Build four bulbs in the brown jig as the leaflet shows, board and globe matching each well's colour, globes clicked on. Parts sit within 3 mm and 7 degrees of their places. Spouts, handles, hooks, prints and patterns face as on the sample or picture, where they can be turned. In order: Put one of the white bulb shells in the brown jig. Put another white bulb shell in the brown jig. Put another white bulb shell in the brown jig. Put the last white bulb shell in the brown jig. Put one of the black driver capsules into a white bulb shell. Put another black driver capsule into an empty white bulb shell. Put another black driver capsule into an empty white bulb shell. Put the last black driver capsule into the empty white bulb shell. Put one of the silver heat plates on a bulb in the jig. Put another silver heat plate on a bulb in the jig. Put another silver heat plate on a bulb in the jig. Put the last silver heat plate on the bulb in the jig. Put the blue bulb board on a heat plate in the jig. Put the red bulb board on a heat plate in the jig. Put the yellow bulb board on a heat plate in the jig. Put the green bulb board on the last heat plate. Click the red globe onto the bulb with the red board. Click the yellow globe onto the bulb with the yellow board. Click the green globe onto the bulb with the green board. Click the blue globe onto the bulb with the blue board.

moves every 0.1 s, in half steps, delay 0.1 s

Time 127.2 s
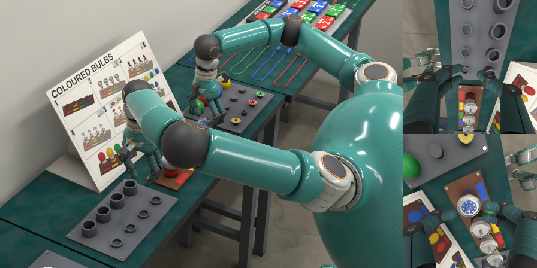C534 R504761654502600500566499424042t500470630i512529631m488529631e566710694 L464751576500600500412500547025t500522646i512479647m488479646e492679507

R514438515
R533458539500494500500
R555490564500488500500
R564510577500484500500
R564516577500482500500
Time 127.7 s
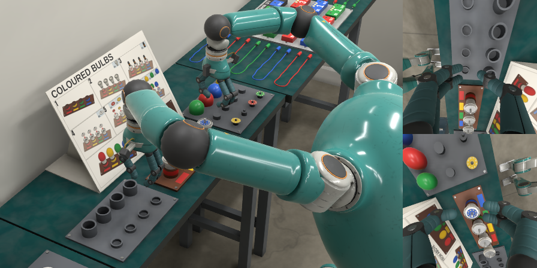C534 R515752666501600500571499430042t500470630i512529631m488529631e579705701 L464751576500600500412500547025t500522646i512479647m488479646e492679507

R562520574500480500500e586498532
R562524574500480500500
R564526573501480502500
R561530572501478502500
R561536572500480500500
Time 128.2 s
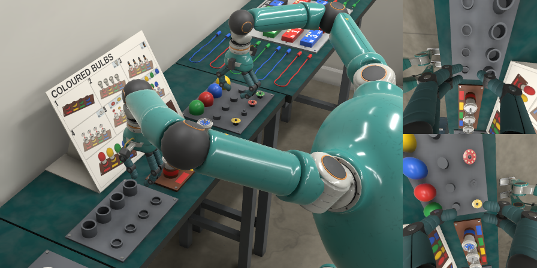C534 R531759686500600500583500444042t500470630i512529631m488529631e602706708 L464751576500600500412500547025t500522646i512479647m488479646e492680507

R558538569500484500500
R551542560500488500500
R540544547500492500500
R523538528
R510528511
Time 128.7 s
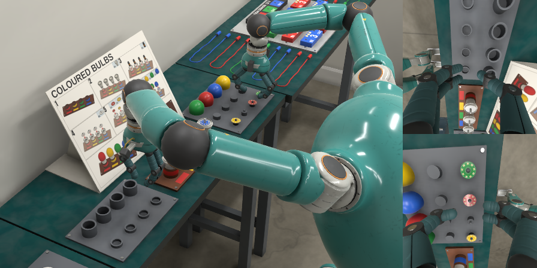C534 R543769700500600500588500453042t500470630i512529631m488529631e616706709 L464751576500600500412500547025t500522646i512479647m488479646e492680507

R501516502
R500508500
hold
hold
hold
R496510497t500507500i500494500m500494500
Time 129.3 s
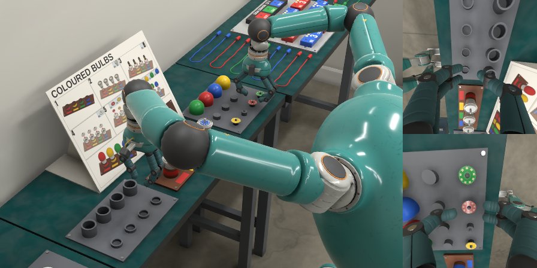C534 R543772701500600500588500453042t500470630i512529631m488529631e617707709 L464751576500600500412500547025t500522646i512479647m488479646e492680507

R494522496
R496524497
R500518500i500494500m500494500
R500512500i500494500m500494500
R500504500t500501500i500494500m500494500
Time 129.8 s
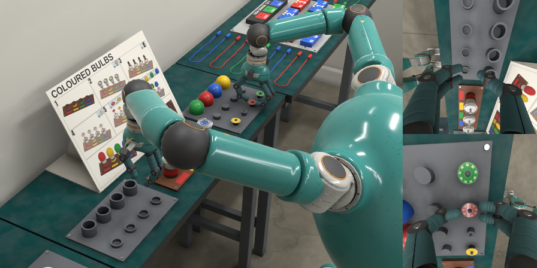C534 R543777700500600500588500453028t500477630i512522631m488522631e616708710 L464751576500600500412500547025t500522646i512479647m488479646e492680507

Rt500503500i500494500m500494500
Rt500504500i500494500m500494500
Rt500504500i500494500m500494500
Rt500500499i500499499m500499499
Rt500502498i500498498m500499498
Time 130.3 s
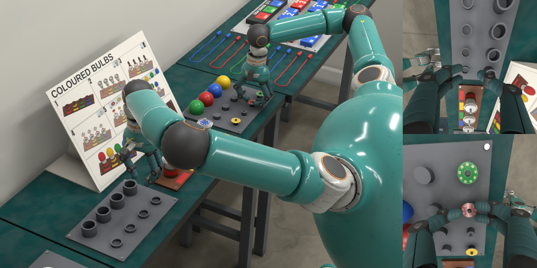C534 R543776700500600500588500453018t500479630i512515632m488514631e616708710 L464751576500600500412500547025t500522646i512479647m488479646e492680507

Rm500499498
Rt500504499i500497499m500497499
Rt500504499
R500498500
R500484500
R496464497e496484497
R484446477
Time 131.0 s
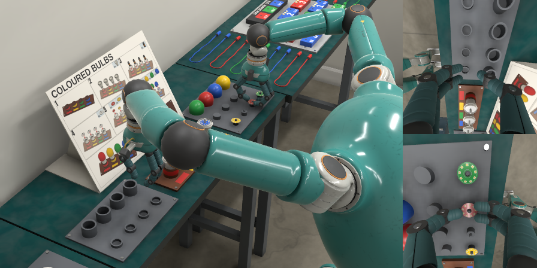C534 R543774700500600500588500453018t500480630i512515631m488515631e616707710 L464751576500600500412500547025t500522646i512479647m488479646e492680507

R467440454
R455450433
R446462424
R440472418
R441478416e413498484
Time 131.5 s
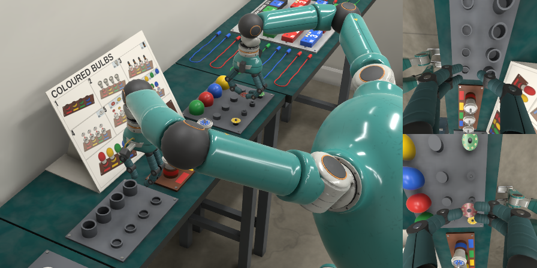C534 R532761685500600500588500453018t500480630i512515631m488515631e600707708 L464751576500600500412500547025t500522646i512479647m488479646e492680507

R440482414
R440484414
R438486415
R438488415498500501500
R438490415
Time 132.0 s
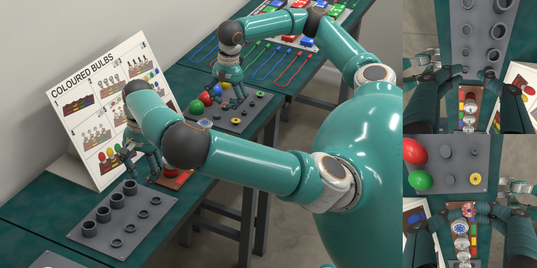C534 R518757664500600500588500453018t500480630i512515631m488515631e581707702 L464751576500600500412500547025t500522646i512479647m488479646e492680507

R440494414e417494448
R440496414
R438496413
R438500415
R438498415499498503500
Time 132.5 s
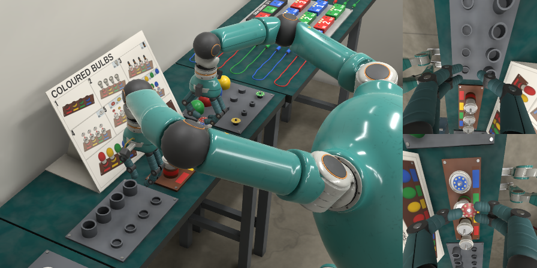C534 R501755640500600500588500453018t500480630i512515631m488515631e559707687 L464751576500600499412500547025t500522646i512479647m488479646e492679507

R440502414
R441504416e442494417
R445510423e448494416
R452512432
R468518456
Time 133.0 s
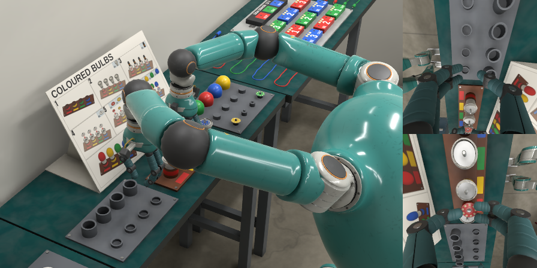C534 R486756617500600500589500454018t500480630i512515631m488515631e543707665 L464751576500600500412500547025t500522646i512479647m488479646e492680507

R485520479
R495514494
R497506499
hold
R500500500
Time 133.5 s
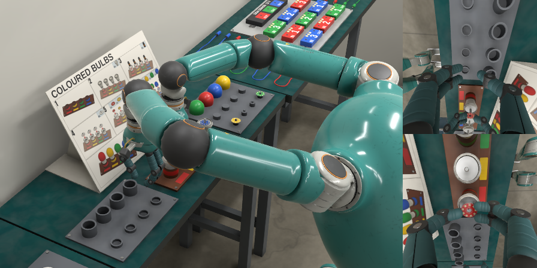C534 R481760611499600500589501454018t500480630i512515631m488515631e539709658 L464751576500600500412500547025t500522646i512479647m488479646e492679507

hold
hold
R500506500502490499500
R498510501503478501500
R498514501503484501500
R501514502
